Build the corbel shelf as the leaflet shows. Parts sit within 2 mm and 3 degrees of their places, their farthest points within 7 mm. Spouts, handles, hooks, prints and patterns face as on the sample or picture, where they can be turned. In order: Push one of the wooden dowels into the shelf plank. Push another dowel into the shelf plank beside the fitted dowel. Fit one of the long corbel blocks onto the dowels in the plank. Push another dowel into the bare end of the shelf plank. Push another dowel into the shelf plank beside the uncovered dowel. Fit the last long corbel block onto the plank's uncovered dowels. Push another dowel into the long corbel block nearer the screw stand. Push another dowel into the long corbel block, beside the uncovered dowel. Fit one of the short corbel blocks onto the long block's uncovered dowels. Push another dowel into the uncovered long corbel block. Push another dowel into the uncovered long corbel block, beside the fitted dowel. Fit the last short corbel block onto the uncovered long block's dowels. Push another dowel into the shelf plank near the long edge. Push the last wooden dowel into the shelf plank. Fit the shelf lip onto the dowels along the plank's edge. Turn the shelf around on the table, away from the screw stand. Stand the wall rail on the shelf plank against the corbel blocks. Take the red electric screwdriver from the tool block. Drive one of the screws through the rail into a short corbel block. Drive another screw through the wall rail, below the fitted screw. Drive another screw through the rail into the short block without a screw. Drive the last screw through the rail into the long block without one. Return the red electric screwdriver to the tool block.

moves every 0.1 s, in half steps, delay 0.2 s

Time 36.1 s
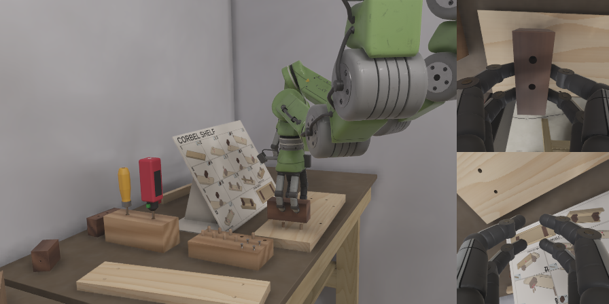C510 R542567567491599511420499440016t518484647i518516647m482516647r482484647e592528501 L537586511500600500543500590030t518522643i518476644m482476644r482522644e546528434

L501506496
L501504498
L501502498
hold
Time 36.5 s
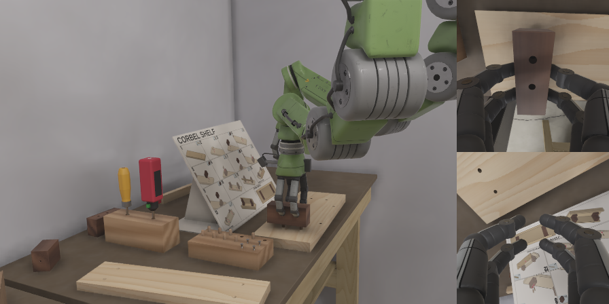C510 R542567567491599511420500440016t518484647i518516647m482516647r482484647e592528501 L537589510500600500543500590030t518522643i518476644m482476644r482522644e547529433

hold
L501502498
L501508498
L501516496
L501522496
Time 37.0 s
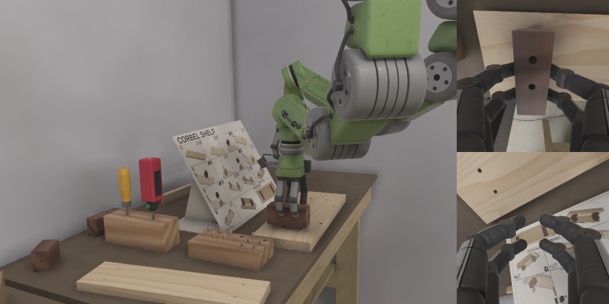C510 R542567567491599511420500440016t518484647i518516647m482516647r482484647e592528501 L537589510500600500543500590030t518522643i518476644m482476644r482522644e547529434

L500528496
L500530496t501452466i500564440r500439442
L500532496
L500532496
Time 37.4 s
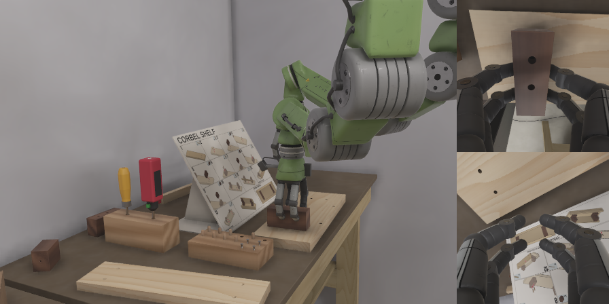C510 R542567566491599511420500440016t518484647i518516647m482516647r482484647e592528501 L537592511500600500543500590030t518521642i518475643m482475643r482521643e546529434

Li500564442m500564443r500440443
L498528493
hold
hold
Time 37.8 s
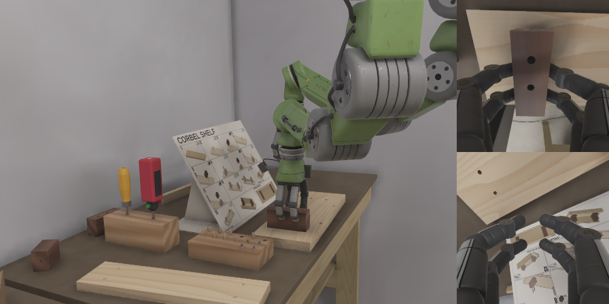C510 R542567566491599511420500440016t518484647i518516647m482516647r482484647e592528502 L537592511499600501543499590030t519521642i518474642m482474642r482521642e546530435

hold
L501528487497500501500
hold
L499514487
L499496487
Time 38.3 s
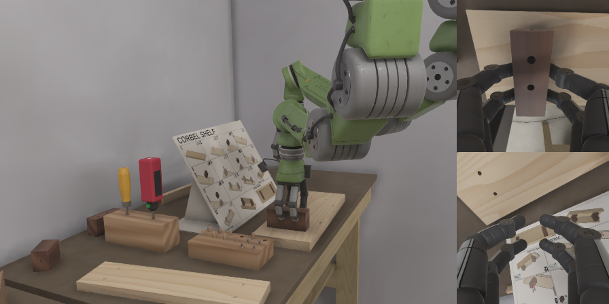C510 R542567567491599511420500440016t518484647i518516647m482516647r482484647e592528502 L537592512499600501544499590030t519521642i518474642m482475642r482521642e546530435

L500488489
hold
hold
hold
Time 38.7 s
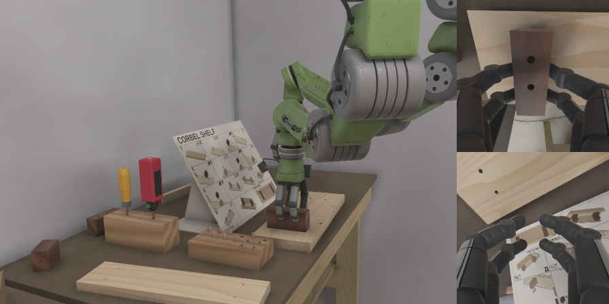C510 R542567567491599510420499440016t518484647i518516647m482516647r482484647e592528501 L537592510499600500544501590030t519521642i518475643m482475642r482521642e547530434

hold
hold
Lt499455469i500563446m500562448r500441447
L499498497t500475489i500540482m500539483r500463482
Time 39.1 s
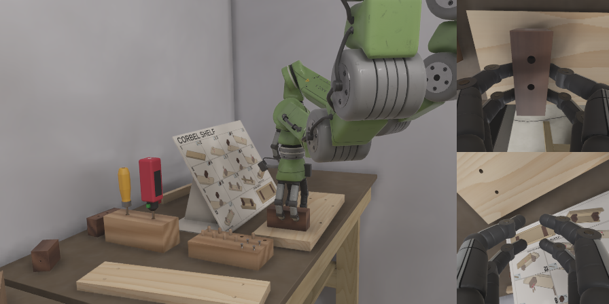C510 R542567567491599511420500440016t518484647i518516647m482516647r482484647e592528501 L537592510499600500543501590030t519521642i518475643m482475642r482521643e547530433

L500500500t501500500i500501501m500501501r500499501
L501498498t501501500i500499500m500499500r500501500
Lt500501499i500499499r500501499
Lt500501499i500500499m500500499r500500499
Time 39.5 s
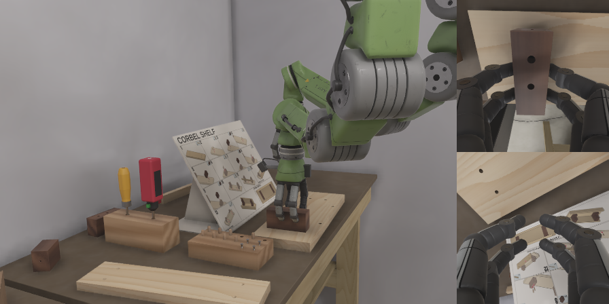C510 R542567567491599511420500440016t518484647i518516647m482516647r482484647e592528501 L536592511499600500543501590032t519522643i518474644m482474644r482522644e547530434

Lt500502499i500499499m500499499r500501499
Lt500503500i500498500m500498500r500502500
Li500497500m500498500r500502500
Li500499500
Lt500504502i500498501m500498501r500506501
Lt499506503i500497502m500497502r500507502
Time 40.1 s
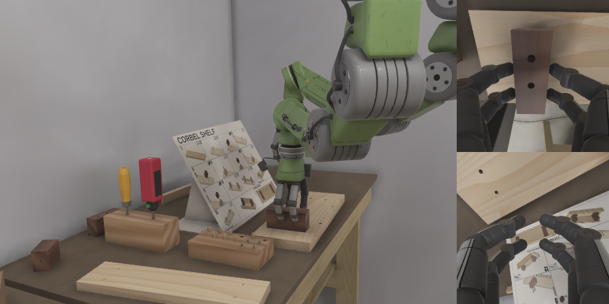C510 R542567567491599511420500440016t518484647i518516647m482516647r482484647e592528501 L537592510499600500543501590041t519526642i518470644m482470643r482526643e547530434

L500500496t499506503m500496502r500507502
Lt499505502i500497502m500497502r500505502
hold
Lt500502501m500499501
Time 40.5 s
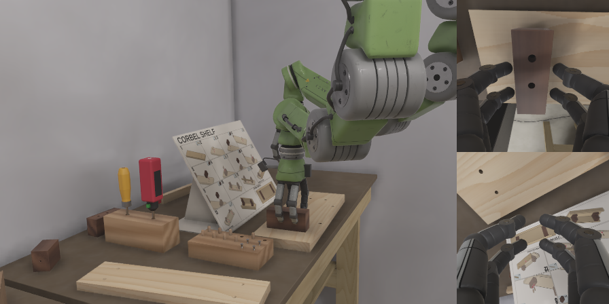C510 R542567567491599511420499440016t518484647i518516647m482516647r482484647e592528501 L537592510499600500543501590050t518532645i518467645m482467645r482532645e547530434

hold
L501496498
L501492498
L499482497
L500470496
R495500490 L494460489501496498500t500502500i500498500m500498500r500503500
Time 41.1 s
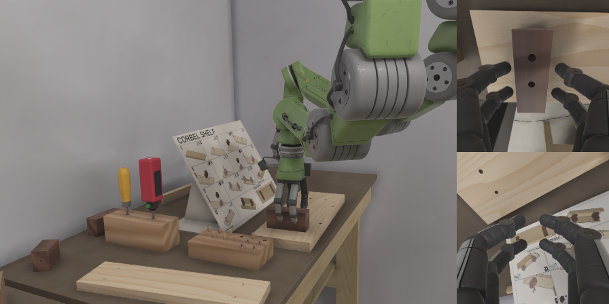C510 R542567567491599511420500440016t518484647i518516647m482516647r482484647e592528501 L537591510499600500544501590054t518535647i518465646m482465646r482534646e547529434

R488500481 L484452481501492498500
R475502465500504500500 L468454466501488498500
R457506443500508500500 L452464452501482498500
R444510423501510498500 L440474439501476498500
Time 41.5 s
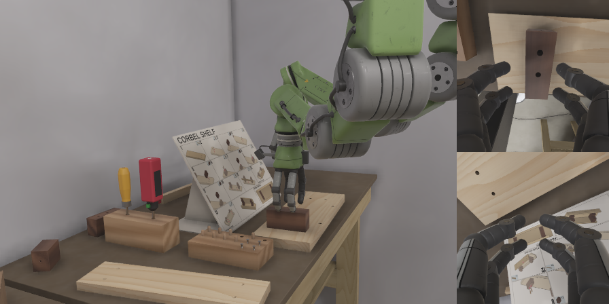C510 R540567565491599511420499440016t518484647i518516647m482516647r482484647e592529500 L534582508500600501540499592057t518536646i518464646m482464646r482536646e546528432

R434512409498512499500 L430482431501472496500
R428514402498512499500 L427486427501470496500
R426514401498512499500 L426488425500468496500
R426514401500514500500 L426488425500468496500
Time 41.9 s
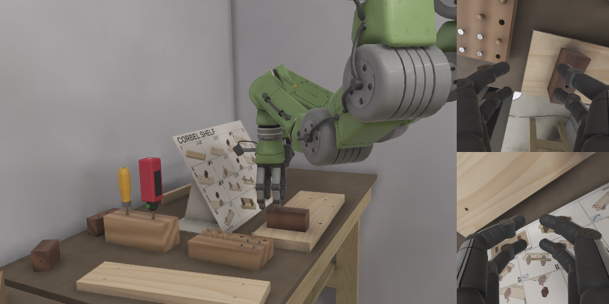C510 R528570548493599511415500447016t518484647i518516647m482516647r482484647e588531494 L521577495502600503522497597057t518537646i518463646m482464646r482537646e543529422

R426512403499514502500 L427488427500470496500
R428514402497512501500 L427488427499470497500
R428512402497512501500 L427488427499470497500
R428514402497514501500 L427488427500470496500
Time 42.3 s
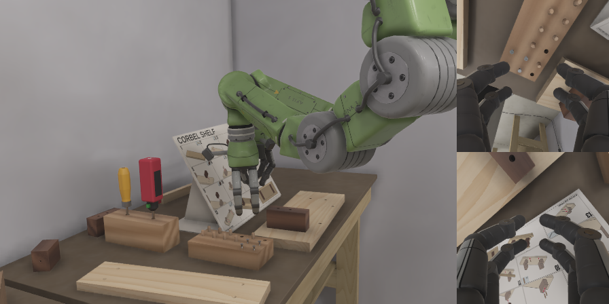C510 R511573527495599511410500456016t518484647i518516647m482516647r482484647e582532487 L505574479505600504499496600057t518537646i518463646m482464646r482537646e541529413

R427514404497514501500 L428488425500470496500
R432518410497512501500 L427488427499470497500
R441526420499510502500 L427488427497470497500
R454536435499508502500 L429486428498470495500
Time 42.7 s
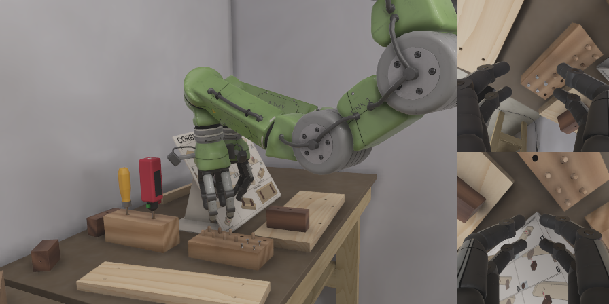C510 R495577505496599511406500465016t518484647i518516647m482516647r482484647e572530480 L489571463507600506476496597057t518537646i518463646m482464646r482537646e538528408

R470542456497506501500 L429486428498470495500
R484538479 L435488435500472496500
R496530494499500502500 L444488444499476497500
R502518501 L459490456496482499500
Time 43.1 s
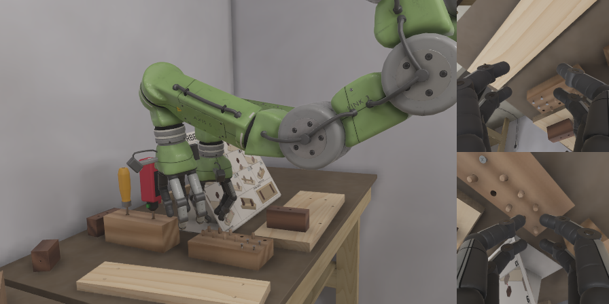C510 R486584493498599510405501470016t518484647i518516647m482516647r482484647e564527475 L474569449510599507457498590057t518537646i518463646m482464646r482537646e533525406

R506506502 L473492470498488499500
L487494484500492500500
hold
L503498499
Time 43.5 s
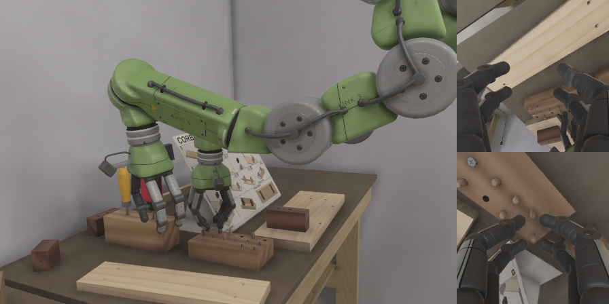C510 R485588493497599510405500470016t518484647i518516647m482516647r482484647e564528475 L464567439511599509444499583057t518537646i518463646m482464646r482537646e527523405

hold
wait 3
L505498504
hold
hold
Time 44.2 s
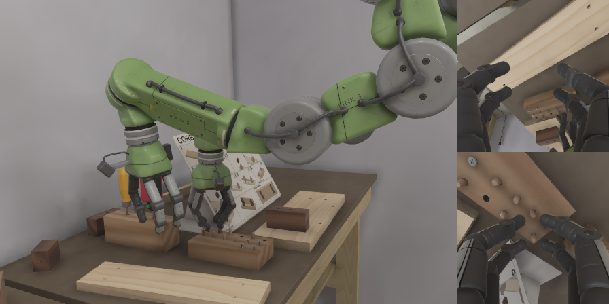C510 R485588493497599510405500470016t518484647i518516647m482516647r482484647e564528475 L464567439511599508443499582057t518537646i518463646m482464646r482537646e526523405

hold
R502504501
R502508501
R502514501
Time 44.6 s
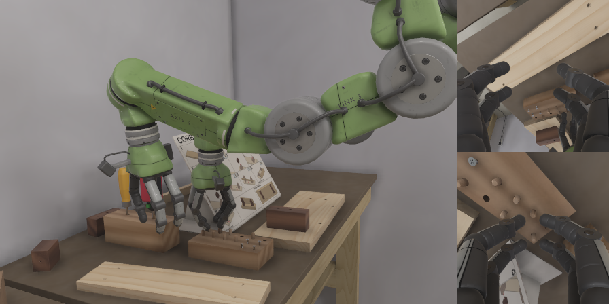C510 R485588493497599510405500470016t518484647i518516647m482516647r482484647e564528475 L464567439511599508443499582057t518537646i518463646m482464646r482537646e526523405

R502518501500502500500
R501516503
R502510501
hold
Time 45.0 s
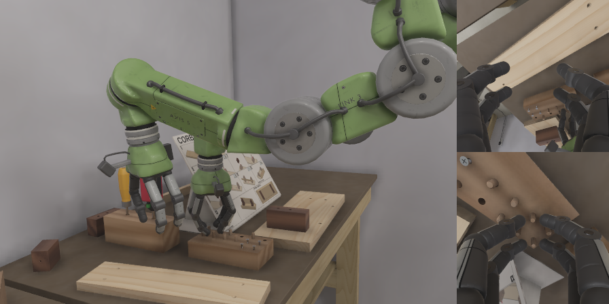C510 R485592493497599510404501471016t518484647i518516647m482516647r482484647e564528475 L464567439511599508443499582057t518537646i518463646m482464646r482537646e526523405

R504500500
hold
hold
hold
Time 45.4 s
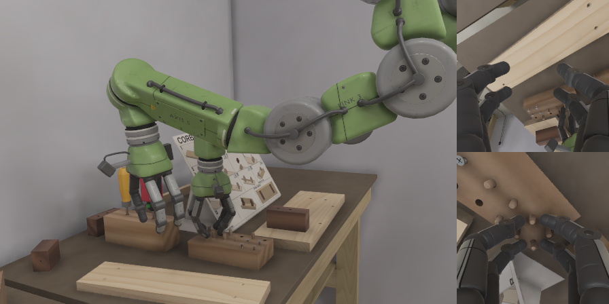C510 R485593493497599510404500471016t518484647i518516647m482516647r482484647e564528475 L464567439511599508443499582057t518537646i518463646m482464646r482537646e526523405

hold
hold
R504500501
Ri500501500
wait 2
Rt500505500i500496500m500495500r500505500
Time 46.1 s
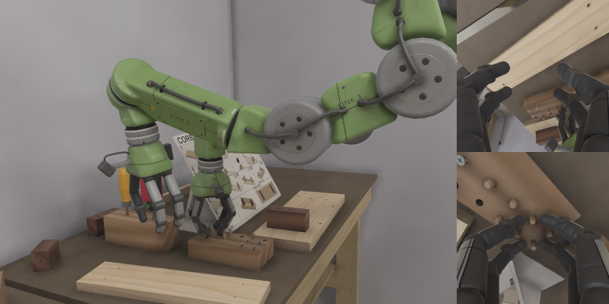C510 R485593493497599510404500471017t518484646i518517646m482516647r482484647e564528475 L464567439511599508443499582057t518537646i518463646m482464646r482537646e526523405

hold
Rm500495500r500505500
Rt500505500i500496500m500495500r500505500
Rt500505500i500496500m500495500r500505500
Ri500496500m500495500r500505500
Rt500499500i500501500m500495500r500505500
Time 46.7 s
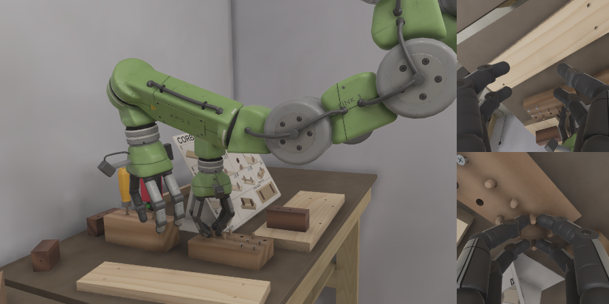C510 R485593493497599510404500471008t518489646i518513646m482511647r482489647e564528475 L464567439511599508443499582057t518537646i518463646m482464646r482537646e526523405

Rt500503498i500495498m500496498r500504498
Rt500507497i500490496m500492496r500508496
Rt500510496i500486494m500489494r500511494
hold
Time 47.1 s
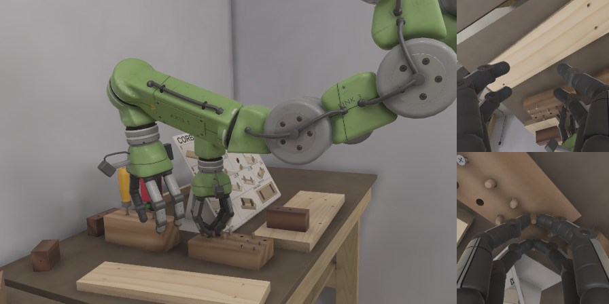C510 R485593493497599510404500471006t518491647i518512647m482507647r482494647e564528475 L464567439511599508443499582057t518537646i518463646m482464646r482537646e526523405

Rm500489495r500510495
R504496501
R504492501
R502482501
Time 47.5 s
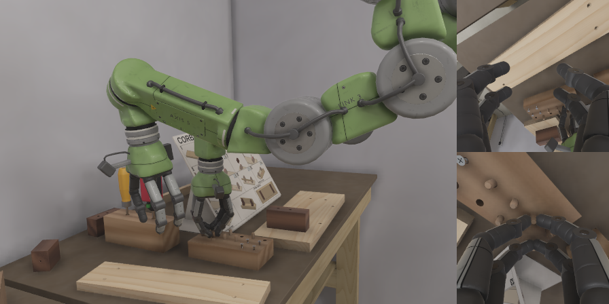C510 R485593493497599510404500471003t518492646i518511646m482506646r482495645e564528475 L464567439511599508443499582057t518537646i518463646m482464646r482537646e526523405

R503468499
R504452501
R509440505
R520442516
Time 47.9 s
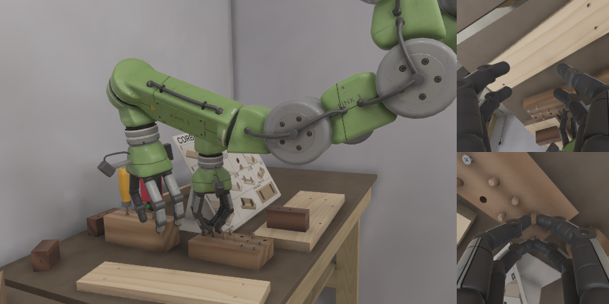C510 R486590493497599510404500471003t518492646i518511646m482506646r482495646e564528475 L464567439511599508443499582057t518537646i518463646m482464646r482537646e526523405

R534452530
R548470544
R560486555500498500500
R569498565
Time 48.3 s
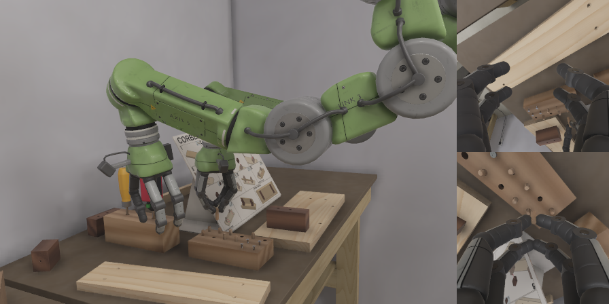C510 R489578497497599510404500471003t518492646i518511646m482506646r482495646e567528477 L464567439511599508443499582057t518537646i518463646m482464646r482537646e526523405

R572504568
R575504567
R573504566
R571504566501498498500
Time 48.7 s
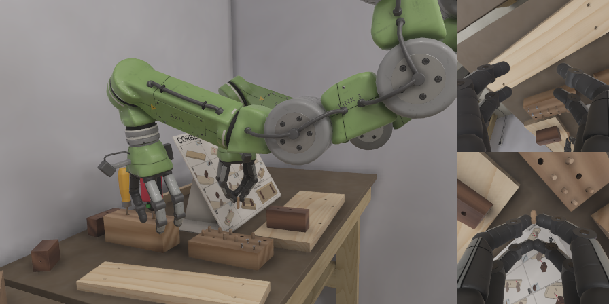C510 R503577510496599510405499470003t518492646i518511646m482506646r482495646e577533480 L464567439511599508443499582057t518537646i518463646m482464646r482537646e526523405

R571504568 L502498501
R572504568
R573504566
R571504566
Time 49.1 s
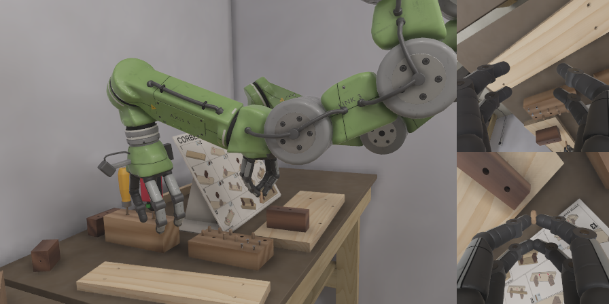C510 R516578523496599510405499469003t518492646i518511646m482506646r482495646e587536484 L464567439511599508443499582057t518537646i518463646m482464646r482537646e526523405

R571504566
R573504566500498500500
R572502568
R571504566
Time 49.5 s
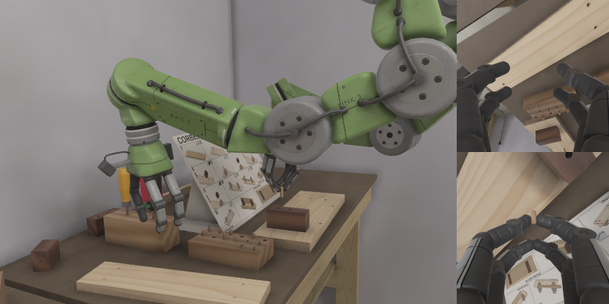C510 R534579539496599510405500469003t518492646i518511646m482506646r482495646e594537486 L464567439511599508443499582057t518537646i518463646m482464646r482537646e526523405

R571504566
R571504566
R571504566503498499500
R570506563
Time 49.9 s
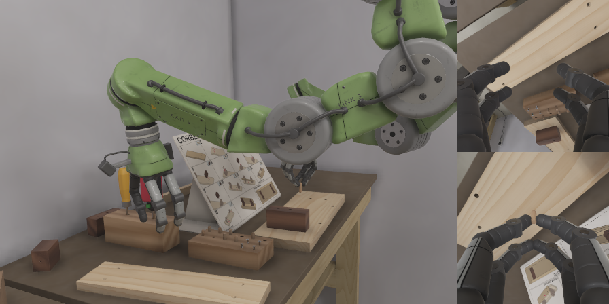C510 R549580554496599509405499468003t518492646i518511646m482506646r482495646e599538490 L464567439511599508443499582057t518537646i518463646m482464646r482537646e526523405

R568508562
R558516554
R546528541
R531534527
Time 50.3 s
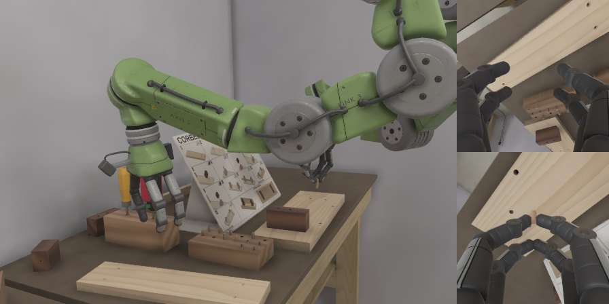C510 R564581568496599510406499467003t518492646i518511646m482506646r482495646e602537496 L464567439511599508443499582057t518537646i518463646m482464646r482537646e526523405

R517536513
R506530502
R501518498
R501508498
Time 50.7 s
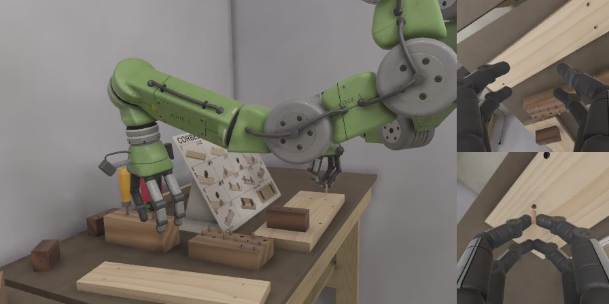C510 R571589575496599510406500467003t518492646i518511646m482506646r482495646e604537499 L464567439511599508443499582057t518537646i518463646m482464646r482537646e526523405

hold
hold
hold
hold
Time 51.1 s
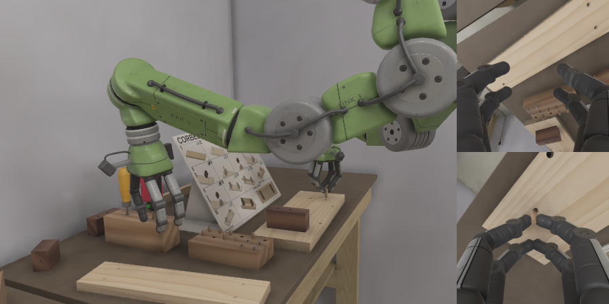C510 R571592575496599510406500467003t518492646i518511646m482506646r482495646e604538499 L464567439511599508443499582057t518537646i518463646m482464646r482537646e526523405

hold
R500498496
hold
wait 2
R498500499
